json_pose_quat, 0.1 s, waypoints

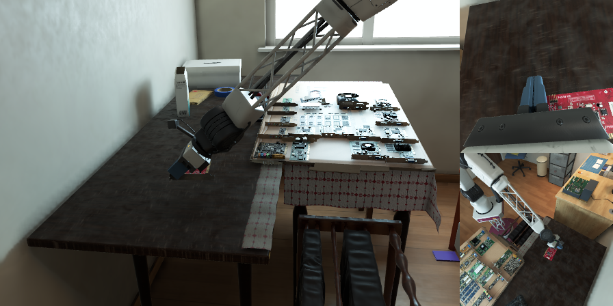R 700 726 79, 47 56 -68, 77 -64 0, 0. Camera -292 1214 595, 76 -52 -39, -58 -82 -4
{"arm": {"position": [0.700, 0.726, 0.079], "rotation": [0.169, -0.832, -0.388, -0.360], "gripper": 0.000}}

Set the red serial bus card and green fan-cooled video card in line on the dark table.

{"arm": {"position": [0.710, 0.803, 0.080], "rotation": [0.176, -0.824, -0.404, -0.357]}}
